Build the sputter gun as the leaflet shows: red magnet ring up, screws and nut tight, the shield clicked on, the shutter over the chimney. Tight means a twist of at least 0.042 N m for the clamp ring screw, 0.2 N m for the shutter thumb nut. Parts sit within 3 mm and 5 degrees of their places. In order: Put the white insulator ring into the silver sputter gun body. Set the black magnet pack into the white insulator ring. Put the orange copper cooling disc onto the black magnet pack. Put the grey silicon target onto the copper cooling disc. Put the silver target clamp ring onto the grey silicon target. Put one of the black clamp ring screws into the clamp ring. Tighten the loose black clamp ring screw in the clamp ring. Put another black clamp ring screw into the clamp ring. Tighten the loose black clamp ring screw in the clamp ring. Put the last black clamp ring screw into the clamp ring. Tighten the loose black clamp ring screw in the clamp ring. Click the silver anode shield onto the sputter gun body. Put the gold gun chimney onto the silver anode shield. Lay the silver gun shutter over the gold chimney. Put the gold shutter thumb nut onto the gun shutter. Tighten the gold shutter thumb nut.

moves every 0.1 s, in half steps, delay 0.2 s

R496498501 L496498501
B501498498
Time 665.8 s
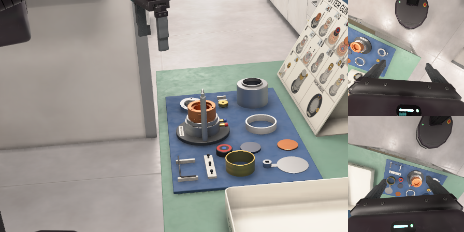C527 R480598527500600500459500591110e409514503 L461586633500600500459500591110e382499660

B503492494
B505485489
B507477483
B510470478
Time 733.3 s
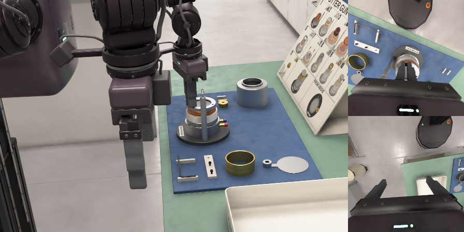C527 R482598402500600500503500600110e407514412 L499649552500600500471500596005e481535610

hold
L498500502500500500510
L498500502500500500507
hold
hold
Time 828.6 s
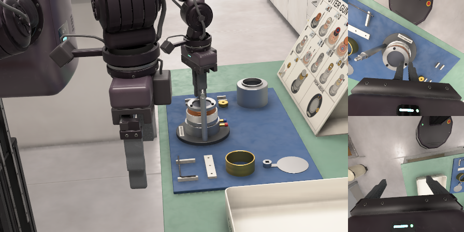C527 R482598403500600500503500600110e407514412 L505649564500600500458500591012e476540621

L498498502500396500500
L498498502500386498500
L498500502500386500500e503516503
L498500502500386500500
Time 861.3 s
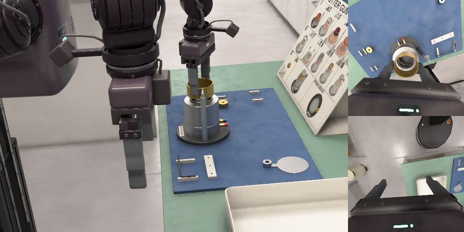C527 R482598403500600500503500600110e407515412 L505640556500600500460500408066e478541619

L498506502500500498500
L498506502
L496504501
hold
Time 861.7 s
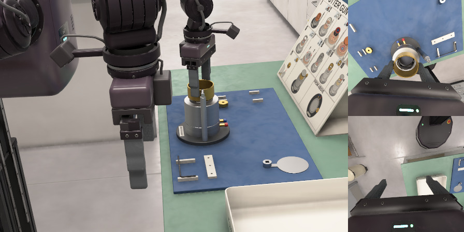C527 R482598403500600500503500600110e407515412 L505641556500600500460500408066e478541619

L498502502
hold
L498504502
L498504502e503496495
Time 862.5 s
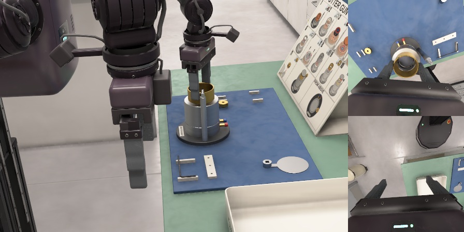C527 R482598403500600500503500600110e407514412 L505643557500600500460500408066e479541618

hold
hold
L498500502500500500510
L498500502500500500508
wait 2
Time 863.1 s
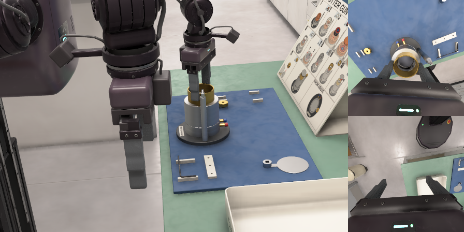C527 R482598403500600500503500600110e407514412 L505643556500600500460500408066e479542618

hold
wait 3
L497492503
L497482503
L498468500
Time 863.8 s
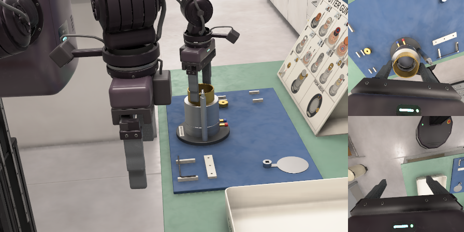C527 R482598403500600500503500600110e407514412 L505643556500600500460500408074e479542618

L500452498
L500446492500506500500
L506450480500514500500
L512472464500524500500
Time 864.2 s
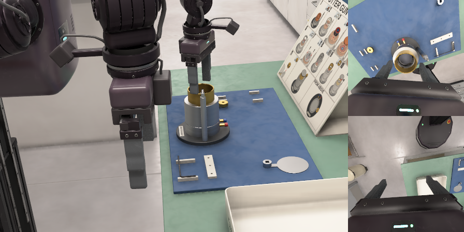C527 R482598403500600500503500600110e407514412 L505637556500600500460500408074e477539619

L519502447500534500500
L527528437500542500500e539500428
L532546431500546500500e541508419
L536554432500548500500
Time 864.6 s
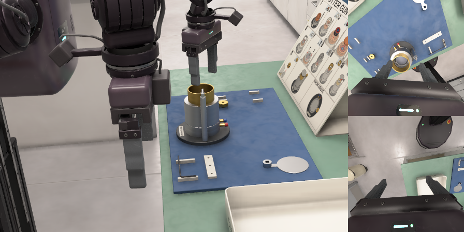C527 R482598403500600500503500600110e407514412 L508631548501600500444500417074e480535612

L541556437500550500500
L546556440498550498500
L551556443498550498500
L556556446500550498500
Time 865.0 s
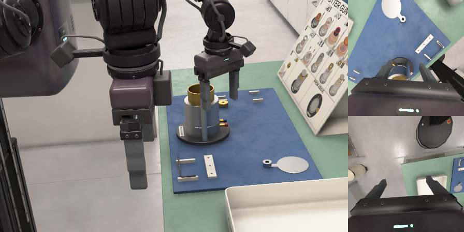C527 R482598402500600500503500600110e407514412 L517642533500600501418500443074e489539593

L560556447500550498500
L559554452500548498500e509554420
L554548459500542498500e506566435
L543536472498532500500e503564448
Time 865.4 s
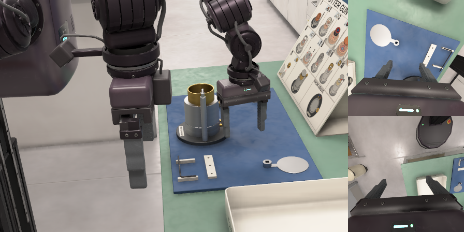C527 R482598403500600500503500600110e407514412 L530655520500600501402500479074e493547574

L527522484498520500500e500546463
L513512493500512498500
L504504499
hold
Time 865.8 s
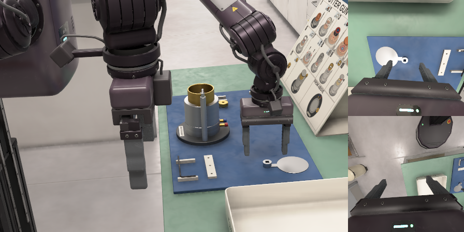C527 R482598402500600500503500600110e407514412 L540664512499600500400499504074e494559563

hold
hold
hold
L497504505500500500460
L497512505500500500460
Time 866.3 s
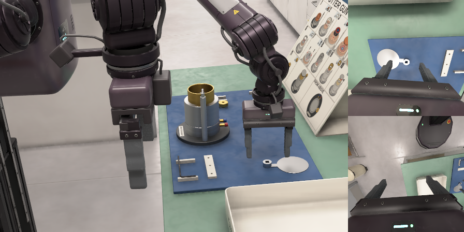C527 R482598403500600500503500600110e407514411 L541664512500600500400500506074e494560562

L497520503500500500460e503530495
L496522501
L497518505500498500471
L497512503
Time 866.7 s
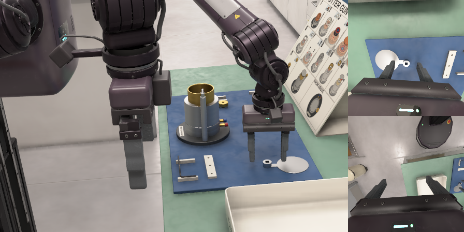C527 R482598403500600500503500600110e407514412 L540668512500600500400500506052e494563562

hold
hold
L498498502
hold
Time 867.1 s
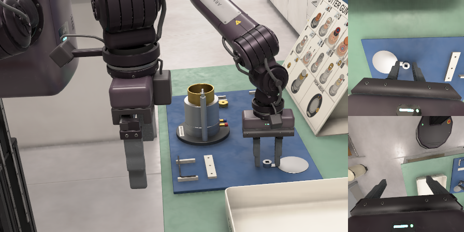C527 R482598403500600500503500600110e407514412 L540670512500600500400500506030e494565561

hold
hold
L498498502500500500469
hold
hold
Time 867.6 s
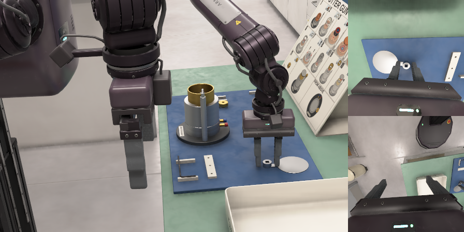C527 R482598403500600500503500600110e407514412 L540670512500600500400500506030e494566561

hold
L497498503
hold
L497492503
L497480503
L494462508500494498500
L483440514500482500500
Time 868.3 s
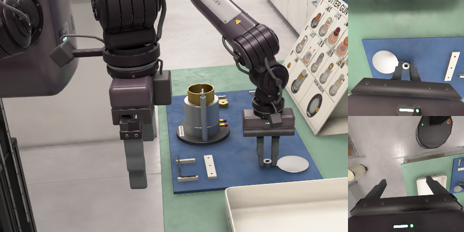C527 R482598403500600500503500600110e407514412 L540669512500600500400500506018e494565561

L471426527500464500500
L455424539498442500500
L446428549498426500500
L439434557500418502500e493472579
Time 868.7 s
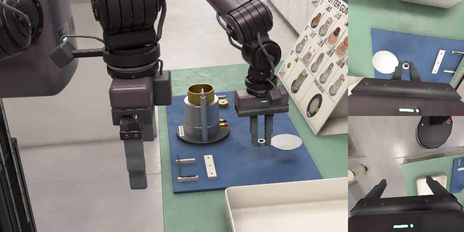C527 R482598402500600500503500600110e407514412 L537658515500600500400501491018e495557570

L437438557500414502500e485458569
L435440556500414502500e476444565
L435442556500414502500e469444564
L435442558500414502500e467454561
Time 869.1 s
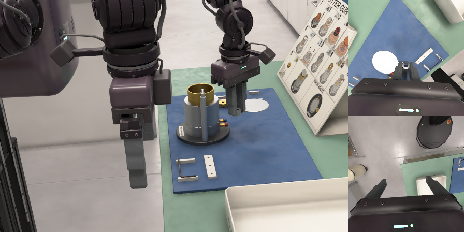C527 R482598403500600500503500600110e407514412 L523641528501600500430500429018e493549589

L440454553500420502500e467462555
L450472544500432502500e473476543
L464492533500452502500e481486527
L480510519500476502500e492492508
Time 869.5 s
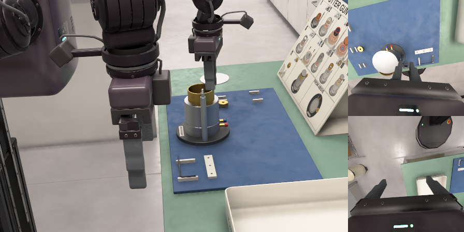C527 R482598403500600500503500600110e407514412 L510630539501600499485500401018e485538604

L492514508500490500500e500496498
hold
L496500501500500500500
hold
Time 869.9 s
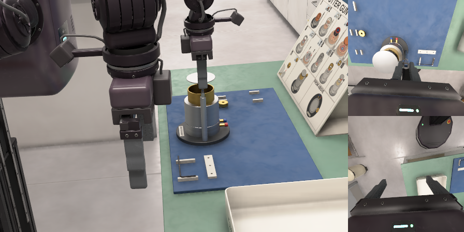C527 R482598402500600500503500600110e407514412 L506632542500600500503500400018e482536608

hold
L497504503
L497510503
L497514503
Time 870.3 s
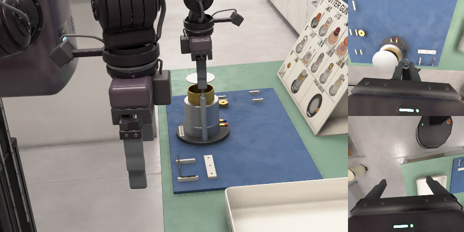C527 R482598403500600500503500600110e407514412 L506632542500600500502500400018e482535608

L498512502
L498508502
L497504503
L497502503
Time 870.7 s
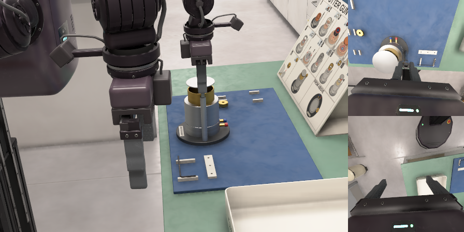C527 R482598403500600500503500600110e407514412 L506635542500600500502500400018e483537608

L498502502
L498506502
L497510503
L498510502
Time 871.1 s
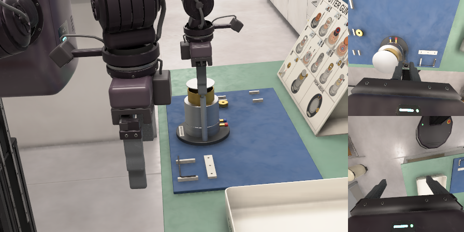C527 R482598403500600500503500600110e407514412 L506635542500600500502500400018e483537608

L498508502
L497504503
hold
hold
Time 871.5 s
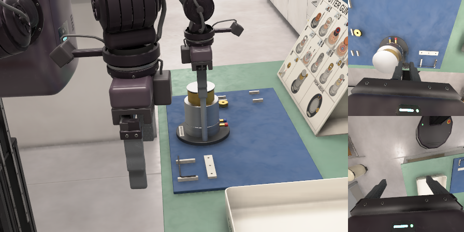C527 R482598403500600500503500600110e407514412 L506638542500600500502500400018e484539607

L498500502500498502500
hold
L497500503500500500500
hold
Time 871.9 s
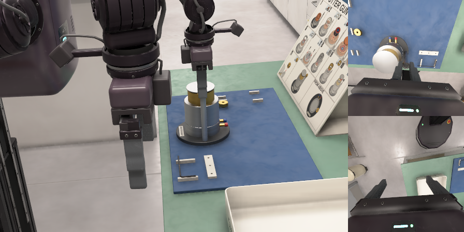C527 R482598403500600500503500600110e407514412 L506638542499600500503500400018e484539607

L498500502500500500519
hold
hold
hold
hold
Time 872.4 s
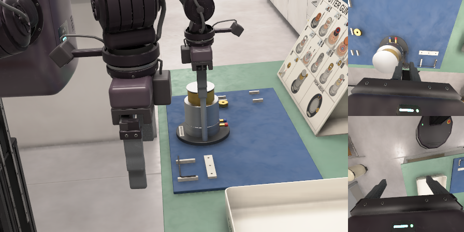C527 R482598403500600500503500600110e407514412 L506638542500600500503500400018e484539607

hold
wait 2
L497496503
L497486503
L499472504
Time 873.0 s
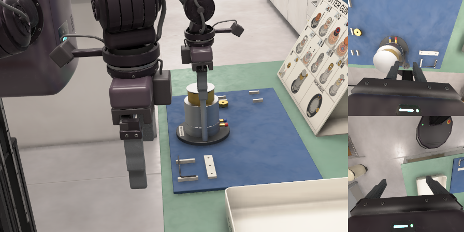C527 R482598403500600500503500600110e407514412 L506638542500600500503500400037e484539607

L501458514500492500500
L506454525500482500500
L514470552500466500500
L522494577500450500500e471508554
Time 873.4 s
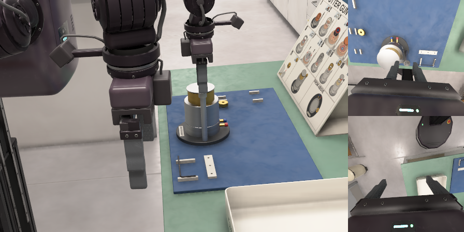C527 R482598402500600500503500600110e407514412 L506632543500600500506500400037e482536609

L525516593500440500500e470518556
L528528598500436500500e472528556
L529532600500434500500e473532551
L529534600502434500500e472532547
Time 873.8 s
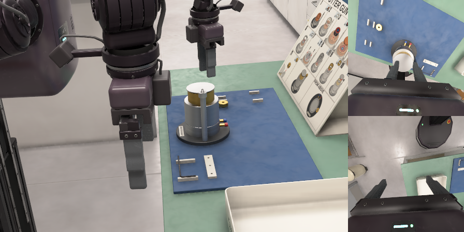C527 R482598403500600500503500600110e407515412 L510630558500600500540500408037e475538620

L526536599502436500500e474532541
L526542595502438500500e479532533
L522558581502446498500e488534521
L517576564500458500500e500536510
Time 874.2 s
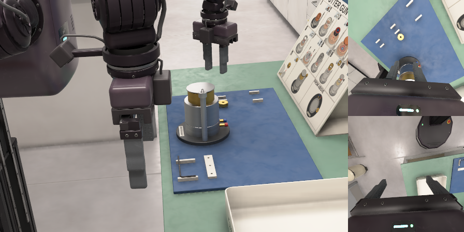C527 R482598403500600500503500600110e407514412 L516637578499600500576500435037e468545631

L511584539500474500500e508546506
L505582515502488498500e513548501
L499562504
L498536500
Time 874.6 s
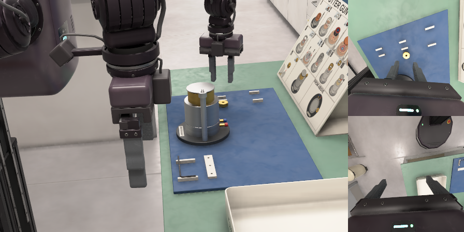C527 R482598403500600500503500600110e407514412 L521654595499600500595501469037e467554635

L498516498
hold
hold
hold
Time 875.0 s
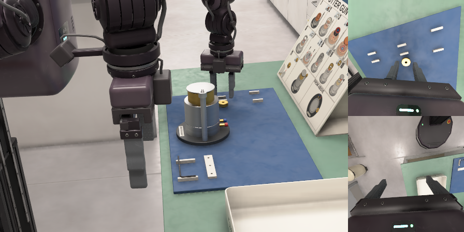C527 R482598403500600500503500600110e407515412 L521664595500600500596500471037e469559634

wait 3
L498498500
hold
hold
L498506500
L498514500
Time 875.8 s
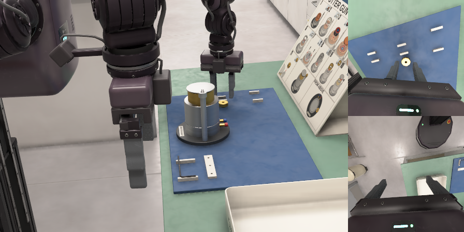C527 R482598403500600500503500600110e407515412 L521664595500600500596500470037e469559634

L498522500
L498526500
L498522500
L498514500
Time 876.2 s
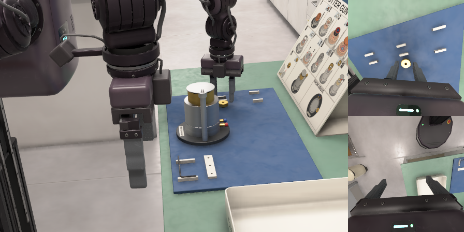C527 R482598403500600500503500600110e407515412 L521668595500600500595500470037e470560634

L498506500
hold
hold
L498498500498500500463
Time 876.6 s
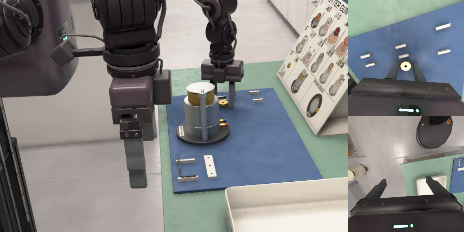C527 R482598403500600500503500600110e407515412 L521670595500600500596500470037e471562633

hold
hold
hold
hold
hold
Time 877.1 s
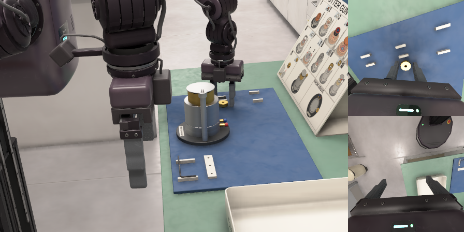C527 R482598403500600500503500600110e407515412 L521670595500600499595500470037e471562633

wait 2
L498496500
L498486500
L498470500
L498444500
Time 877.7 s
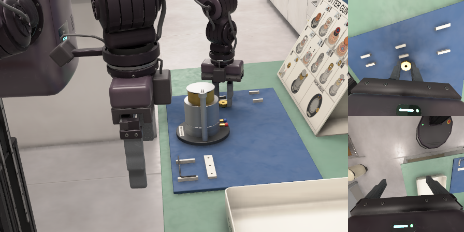C527 R482598403500600500503500600110e407515412 L521670595500600500595500470025e471562633

L498420498
L494404491500492500500e488462503
L492400481500482500500e490460500
L484412456500464502500
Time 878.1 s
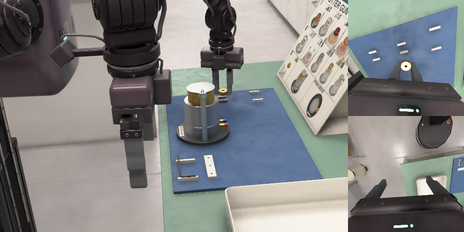C527 R482598403500600500503500600110e407515412 L521659595500600499596500470025e467558636

L476430432500444502500e519468475
L473448416500428502500e528460463
L471462406500420500500e533458454
L468468403500416500500e535460447
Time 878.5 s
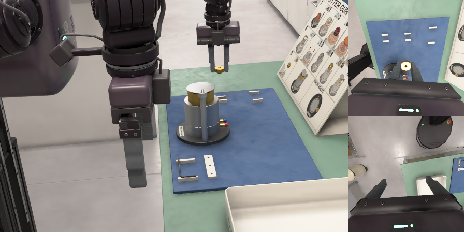C527 R482598403500600500503500600110e407514412 L518639585500600500600500498025e467550634

L468470403498416500500e534462443
L468470403498416500500e533458435
L468474405498416500500e532468433
L471486416498424500500e532488442
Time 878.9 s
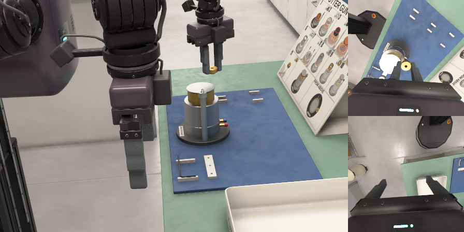C527 R482598403500600500503500600110e407514412 L512632564500600500582500557025e474540623

L476500432498438500500
L486512458498460500500
L492520483498482500500
L495512497500494500500
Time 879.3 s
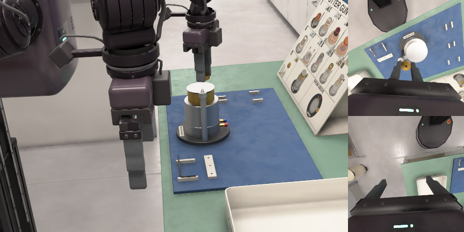C527 R482598402500600500503500600110e407514412 L507629544500600500538500592025e481536610

L497502503500498500500
hold
hold
L498502502
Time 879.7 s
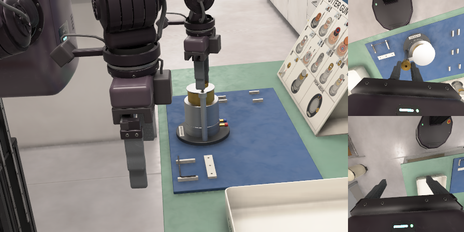C527 R482598403500600500503500600110e407514412 L506632542500600500530500595025e483538608

L498504502
L498504502
hold
L497502503
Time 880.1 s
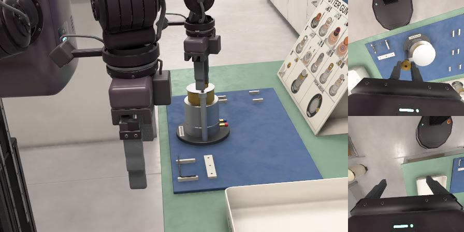C527 R482598402500600500503500600110e407514412 L506632542500600500530500595025e483539609

L497502503
L498502502
L498502502
hold
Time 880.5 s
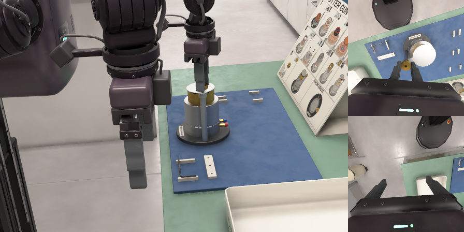C527 R482598403500600500503500600110e407514412 L506633542500600500530500595025e483539608

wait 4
L497500503
hold
hold
hold
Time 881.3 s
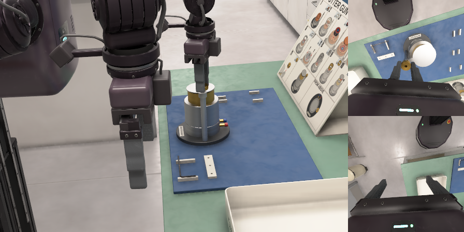C527 R482598403500600500503500600110e407514412 L506633542500600500530500595025e484539608

L498500502
L498502502500508500500
L498504502500540500500
L498504502500572500500e498488492
L498504502500588500500
